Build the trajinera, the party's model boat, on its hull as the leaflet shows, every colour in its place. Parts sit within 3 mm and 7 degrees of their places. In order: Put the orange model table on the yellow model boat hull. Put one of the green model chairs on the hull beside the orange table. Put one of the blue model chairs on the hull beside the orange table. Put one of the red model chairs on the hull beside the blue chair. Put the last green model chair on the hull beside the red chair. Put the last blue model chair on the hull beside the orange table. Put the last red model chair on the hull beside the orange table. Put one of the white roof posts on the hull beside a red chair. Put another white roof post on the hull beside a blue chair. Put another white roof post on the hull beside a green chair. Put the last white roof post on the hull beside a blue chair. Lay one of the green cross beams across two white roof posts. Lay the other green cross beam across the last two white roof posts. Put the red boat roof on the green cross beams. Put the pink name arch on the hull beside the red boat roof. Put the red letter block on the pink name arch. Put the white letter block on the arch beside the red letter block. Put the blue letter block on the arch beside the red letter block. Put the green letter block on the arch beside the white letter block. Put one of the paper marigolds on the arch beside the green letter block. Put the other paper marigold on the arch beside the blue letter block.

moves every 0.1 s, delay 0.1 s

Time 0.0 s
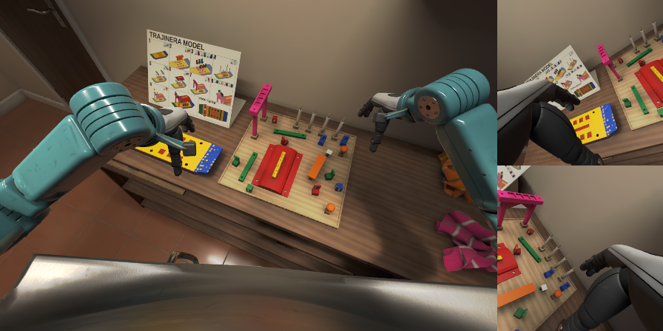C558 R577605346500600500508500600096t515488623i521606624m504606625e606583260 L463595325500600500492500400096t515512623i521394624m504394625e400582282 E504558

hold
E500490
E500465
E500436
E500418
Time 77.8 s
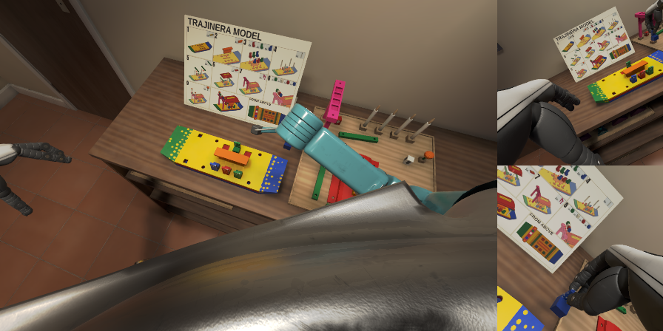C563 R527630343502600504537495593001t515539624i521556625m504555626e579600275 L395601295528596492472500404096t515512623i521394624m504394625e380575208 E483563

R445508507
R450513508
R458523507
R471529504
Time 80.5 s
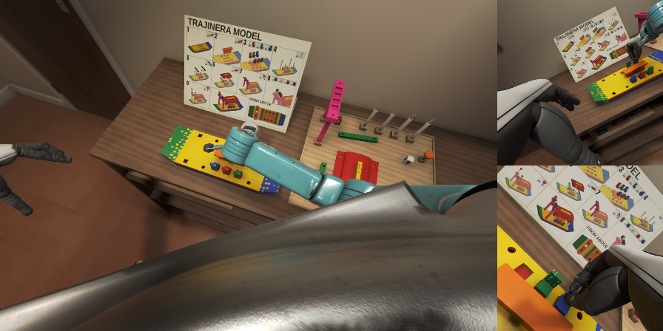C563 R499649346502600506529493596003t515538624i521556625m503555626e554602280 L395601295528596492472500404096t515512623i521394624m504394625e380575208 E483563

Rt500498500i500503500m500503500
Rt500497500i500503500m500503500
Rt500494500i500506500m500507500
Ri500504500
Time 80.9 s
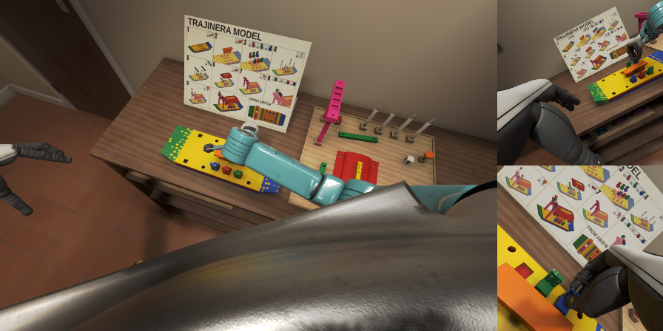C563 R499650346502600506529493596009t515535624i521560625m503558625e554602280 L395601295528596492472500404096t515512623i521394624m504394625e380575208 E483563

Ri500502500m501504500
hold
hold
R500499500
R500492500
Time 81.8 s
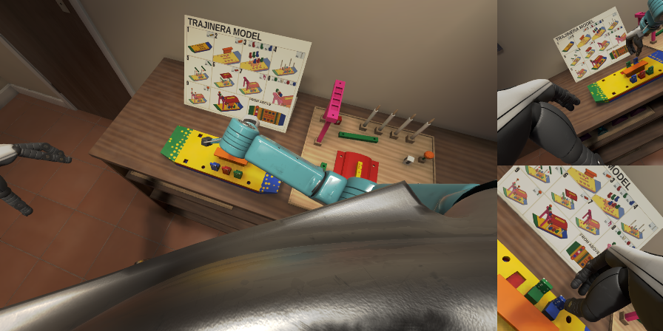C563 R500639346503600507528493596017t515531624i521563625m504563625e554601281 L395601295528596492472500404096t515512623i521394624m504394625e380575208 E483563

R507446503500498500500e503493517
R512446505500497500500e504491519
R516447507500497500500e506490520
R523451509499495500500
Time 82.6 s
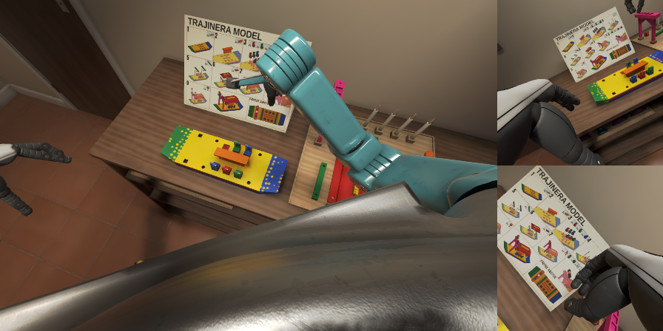C563 R517599353502600507514493599017t515531624i521563625m504563625e563594295 L395601295529596492472500404096t515512623i521394624m504394625e380575208 E483563

R552493519499488500500
R553499516500489500500
R555500510500491500500
R556500502500492500500e549488476
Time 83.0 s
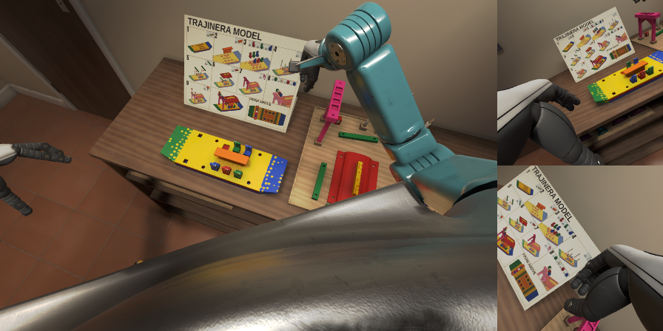C563 R539596360500600506497494600017t515531624i521563625m504563625e582590293 L395601295529596492472500404096t515512623i521394624m504394625e380575208 E483563

R555501495500494500500
R554501487500496500500
R552501480
R549500475
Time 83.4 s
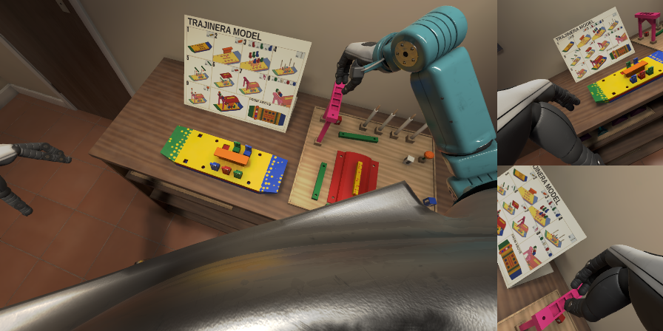C563 R562596357500600506489494599017t515531624i521563625m504563625e601586281 L395601295529596492472500404096t515512623i521394624m504394625e380575208 E483563

R547501470499502500500
R545501466499504500500
R542501463499505500500
R540501461500506499500
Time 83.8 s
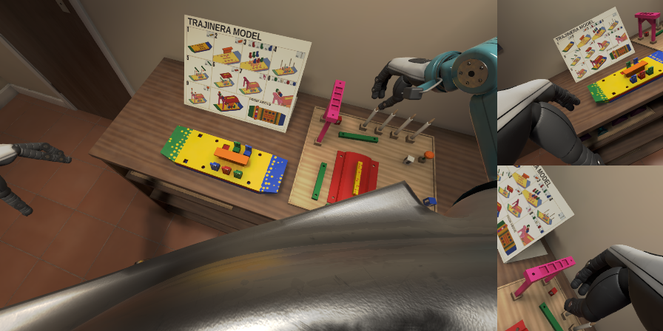C563 R581596343499600506492494599017t515531624i521563625m504563625e609584261 L395601295529596492472500404096t515512623i521394624m504394625e380575208 E483563

R538501459500507499500
R537504457499507500500
R535508457499507500500
R534514459499507500500
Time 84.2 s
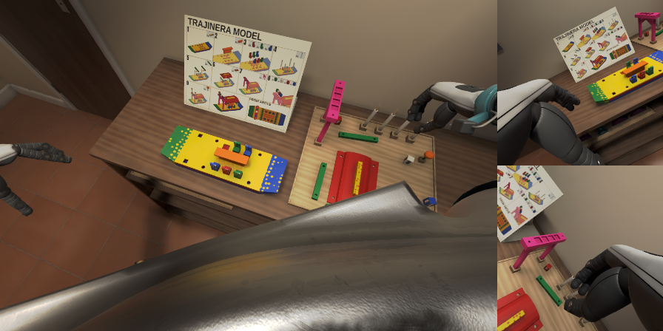C563 R597597326500600506501494600017t515531624i521563625m504563625e607585239 L395601295529596492472500404096t515512623i521394624m504394625e380575208 E483563

R532520462499506500500e474502456
R529527466499506500500
R525533470499505500500
R521538474499504499500
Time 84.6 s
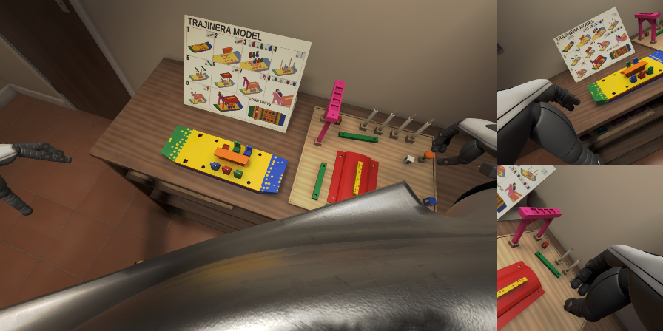C563 R609606310500600505510495599017t515531624i521563625m504563625e596586220 L395601295528596492472500404096t515512623i521394624m504394625e380575208 E483563

R517542479500503499500
R513544484500503500500
R510546488
R507546492
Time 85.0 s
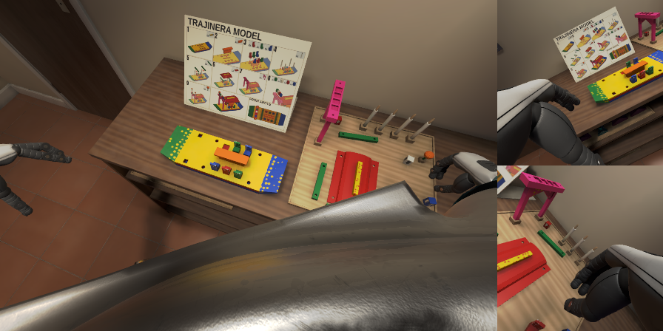C563 R616624302500600505514495599017t515531624i521563625m504563625e586586212 L395601295528596492472500404096t515512623i521394624m504394625e380575208 E483563

R504546494500501499500
R502542497
R501535498500501500500e499502502
R501523499e505498500
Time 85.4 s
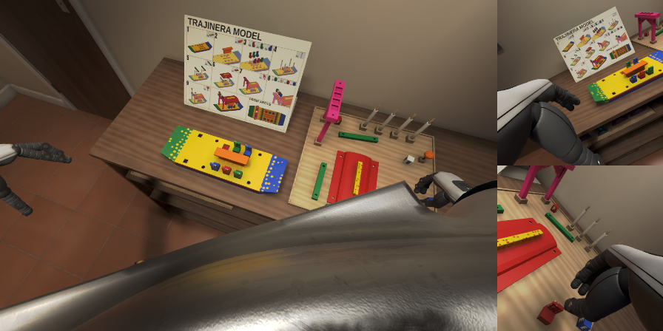C563 R618643300501600505515495599017t515531624i521563625m504563625e580589212 L395601295528596492472500404096t515512623i521394624m504394625e380575208 E483563

R501510499
R500502500
hold
hold
R500506500t500498500i500502500m500502500e505497499
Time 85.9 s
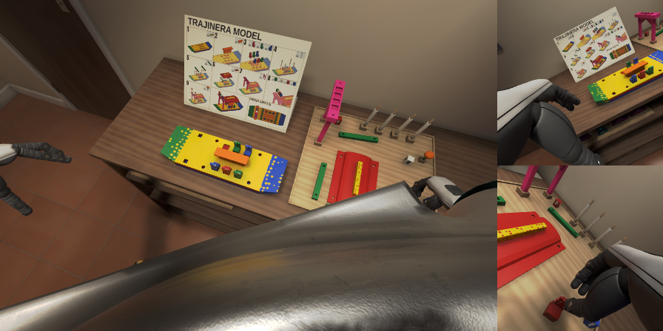C563 R618647299501600505515495599017t515531624i521563625m504563625e581588212 L395601295528596492472500404096t515512623i521394624m504394625e380575208 E483563

R499512500e510494499
R499515500e510494499
R500514500e507497501
R500509500e504499501
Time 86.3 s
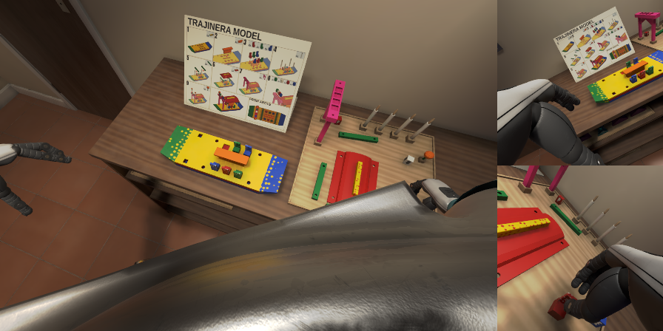C563 R618652299501600505515495599020t515529624i521564625m504565625e584587211 L395601295528596492472500404096t515512623i521394624m504394625e380575208 E483563

hold
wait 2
Rt500505500i500496500m500495500
hold
Rt500505500i500495500m500495500
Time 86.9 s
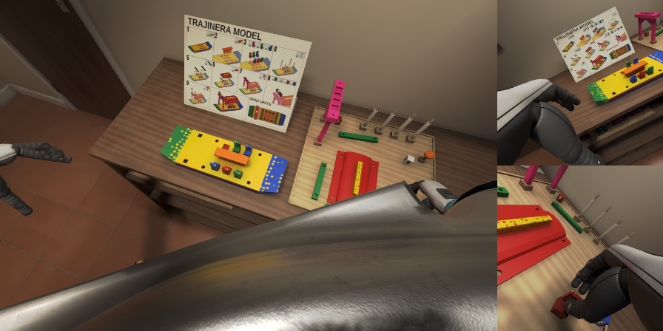C563 R618653299501600505515495599019t515530624i521564625m504564626e585586212 L395601295528596492472500404096t515512623i521394624m504394625e380575208 E483563

Rt500505500i500495500m500494500
Rt500504500i500495500m500495500
Rt500504500i500495500m500494500
Rt500505500i500495500m500494500
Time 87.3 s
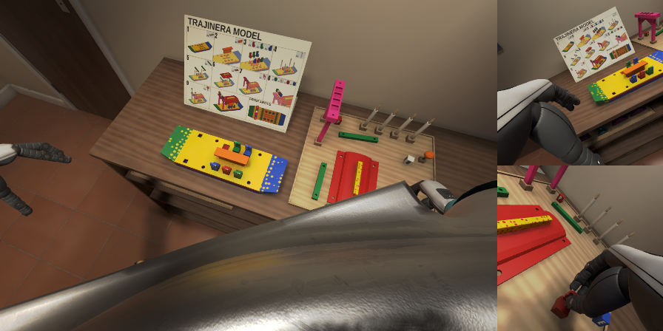C563 R618653299501600505515495599006t515536625i521558625m504557626e585586211 L395601295528596492472500404096t515512623i521394624m504394625e380575208 E483563

Rt500501500i500499500m500499500
Rt500506497i499497498m500499498
Rt501511495i499494497m500498497
Rt501514495i499492497m500496498
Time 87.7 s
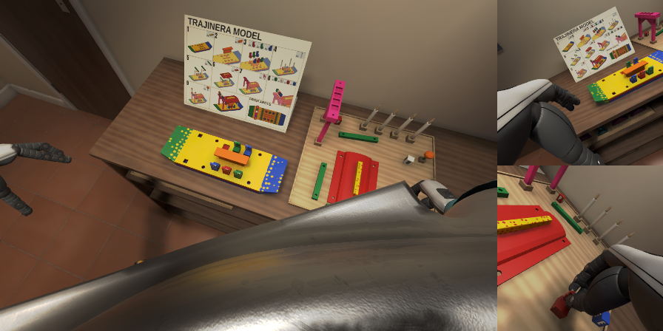C563 R618653299501600505515495599003t515537625i521556626m504555626e585586211 L395601295528596492472500404096t515512623i521394624m504394625e380575208 E483563

Rt501512496m500496498
R499491500
R498475501m500495498
R491462506
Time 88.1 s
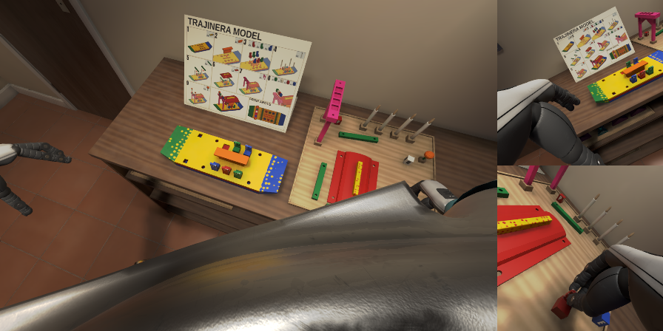C563 R618652299501600505515495599001t515539624i521555625m504555625e585586211 L395601295528596492472500404096t515512623i521394624m504394625e380575208 E483563

R479459513500501500500
R468466519e494506504
R459479525500502500500e499507509
R453491528500502500500e504508514
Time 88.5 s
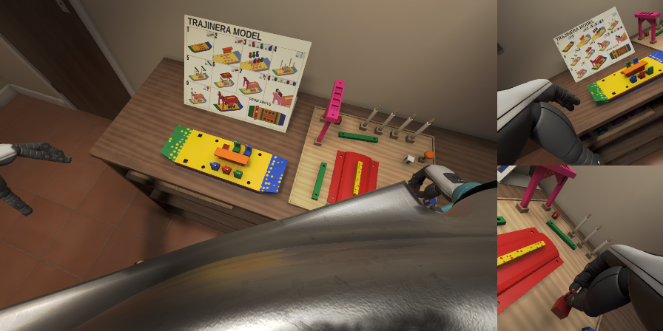C563 R610637304501600505516495599001t515539624i521555625m504554625e584586210 L395601295528596492472500404096t515512623i521394624m504394625e380575208 E483563

R451498528500502500500e506510518
R450499528500502501500e507512523
R449499527500502501500e501515527
R449500526500502500500e496517530
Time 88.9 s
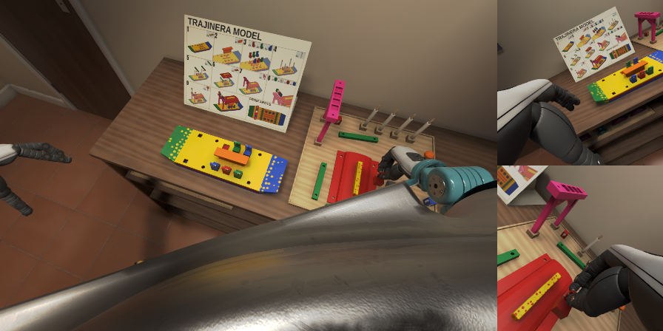C563 R590634316501600505519495598001t515539624i521555625m504554625e586590218 L395601295528596492472500404096t515512623i521394624m504394625e380575208 E483563

R449500525500502500500e487520532
R449500524500503500500e486520535
R449500523e481519535
R449500522500502500500e482516537
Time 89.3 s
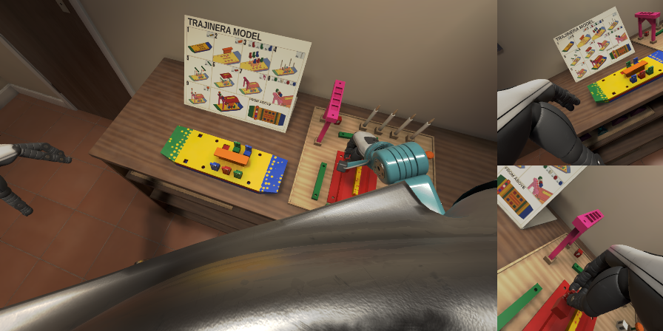C563 R568634327501600505523495597001t515539624i521555625m504554625e582598231 L395601295528596492472500404096t515512623i521394624m504394625e380575208 E483563

R447499522500502501500e483513539
R447499521500502501500e482510541
R447500520500502500500e480508541
R446500518500502500500e478505541
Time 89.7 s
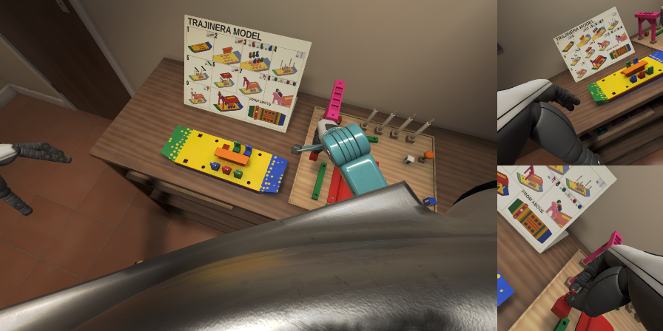C563 R546634336501600505526495596001t515539624i521555625m504554625e574604248 L395601295528596492472500404096t515512623i521394624m504394625e380575208 E483563

R446499517500502500500e479501544
R446499516500502501500e480497546
R446500516500502501500e478494547
R445500515500502501500e474490546
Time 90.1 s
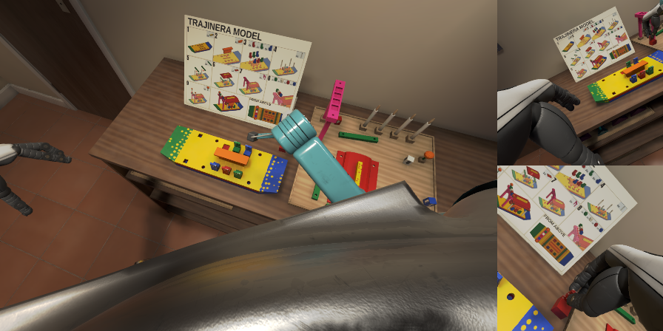C563 R524634344502600505529495595001t515539624i521555625m504554625e565605267 L395601295528596492472500404096t515512623i521394624m504394625e380575208 E483563

R446500514500503500500e467489539
R446499512500503500500e457489527
R445499511500502501500e451488518
R447505509500502501500e456485517
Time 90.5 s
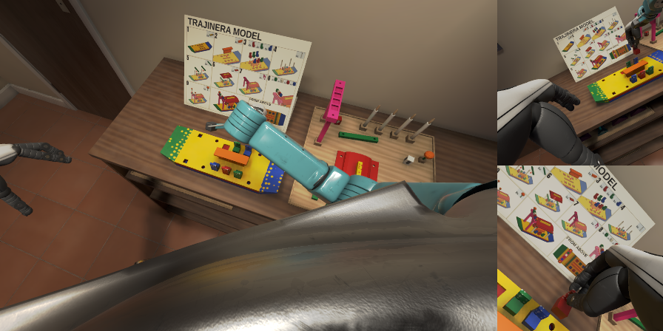C563 R501634350503600505533495594001t515539624i521555625m504554625e551601283 L395601295528596492472500404096t515512623i521394624m504394625e380575208 E483563

R453517508t500511496i500492497m501496498e466482521
R467525506500501501500e478484519
R485528503e491490513
R497523500e499496507
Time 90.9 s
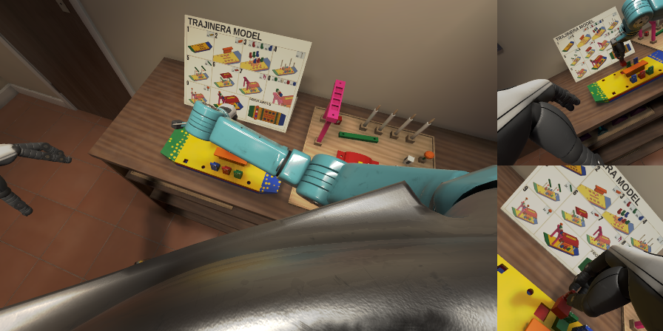C563 R482640354502600505536495593001t515538624i521555625m504554625e536594291 L395601295528596492472500404096t515512623i521394624m504394625e380575208 E483563

R501512500500500500500
hold
hold
hold
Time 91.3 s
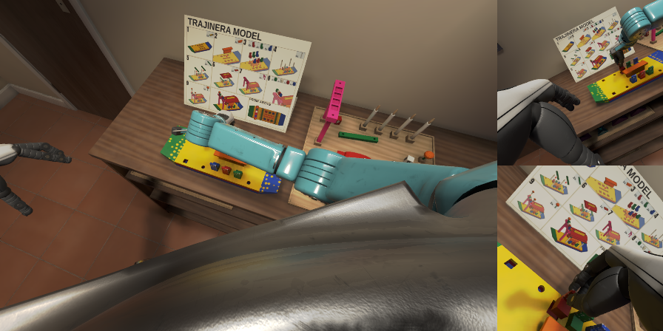C563 R481646354502600505536495593001t515538624i522555625m504554625e535592293 L395601295528596492472500404096t515512623i521394624m504394625e380575208 E483563

R500501499502498500500
R499502499503497500500
R499503499503497500500
R499503499502498500500
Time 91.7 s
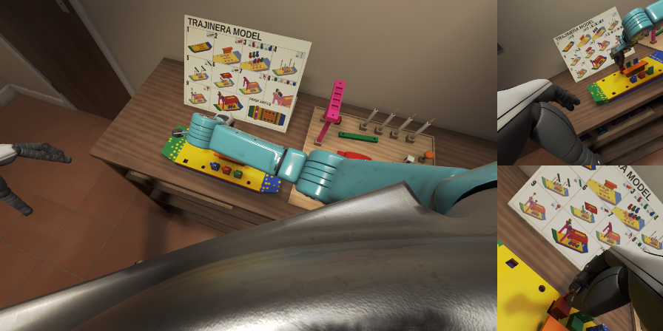C563 R481646354502600507534493594001t515538624i522555625m504554625e536593292 L395601295528596492472500404096t515512623i521394624m504394625e380575208 E483563

R500504499
R500504500
R500504500
R500505500
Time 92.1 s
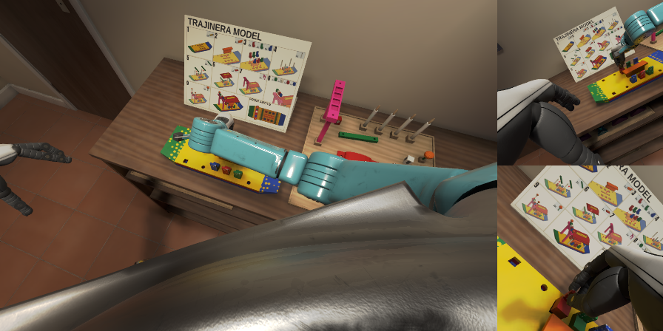C563 R480648354502600509532491594001t515538624i522555625m504554625e536594292 L395601295528596492472500404096t515512623i521394624m504394625e380575208 E483563

R500505500
R500505500e501498504
hold
hold
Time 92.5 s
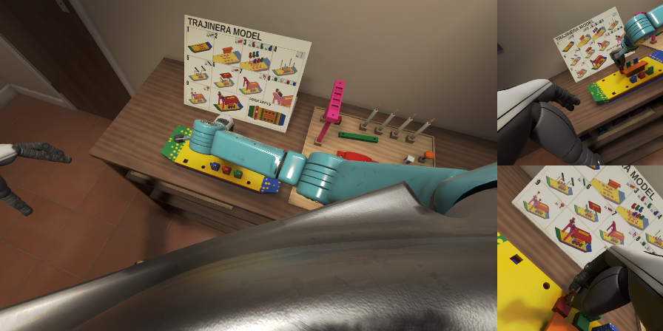C563 R480649354502600509532491594001t515538624i522555625m504554625e536593292 L395601295528596492472500404096t515512623i521394624m504394625e380575208 E483563

hold
Rt500508498i499494498m500497499
Rt500503499i500498499m500499499
Rt500499500i500501500m500501500
Rt500499500i500502500m500501500
Rt500498500i500502500m500502500
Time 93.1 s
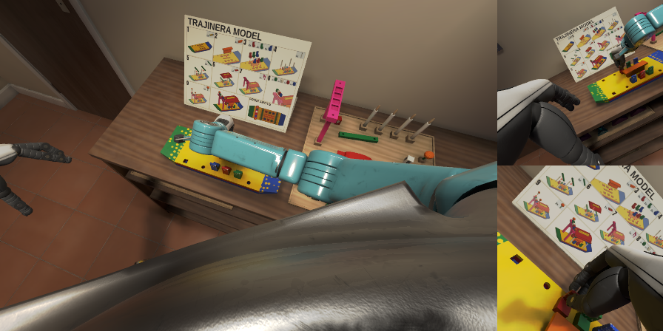C563 R480649354502600509532491594004t515537624i522556625m504555625e536593293 L395601295528596492472500404096t515512623i521394624m504394625e380575208 E483563

Rt500498500i500502500m500503500
Rt500494500i500505500m500507500
Rt500495500i500505500
hold
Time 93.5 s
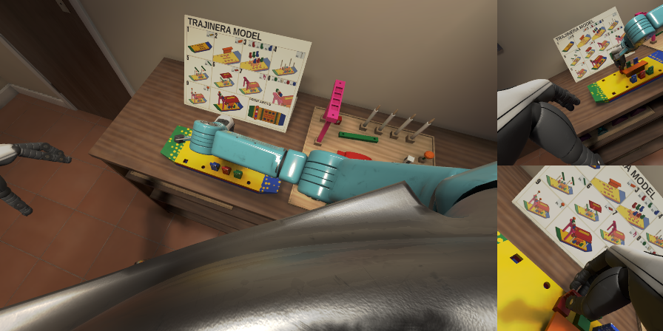C563 R480650354502600509532491594012t515533624i521559625m504560625e536593293 L395601295528596492472500404096t515512623i521394624m504394625e380575208 E483563

Ri500502500
hold
R500499500
R500497500
R500486500
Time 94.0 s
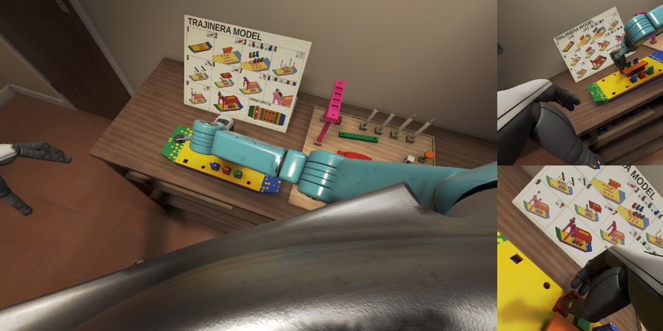C563 R480649354502600509532491594017t515531624i522562625m504563625e536593293 L395601295528596492472500404096t515512623i521394624m504394625e380575208 E483563

R500472500
R502457501500499500500
R505448501
R509445502500498500500e512493514
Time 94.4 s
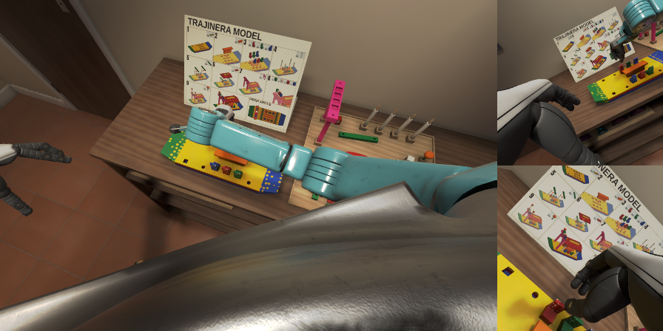C563 R481636354502600509531491595017t515531624i521562625m504563625e539593294 L395601295528596492472500404096t515512623i521394624m504394625e380575208 E483563

R513445502499497500500e514492516
R518446503499495500500e516491517
R523448504499494499500
R528451506500493499500
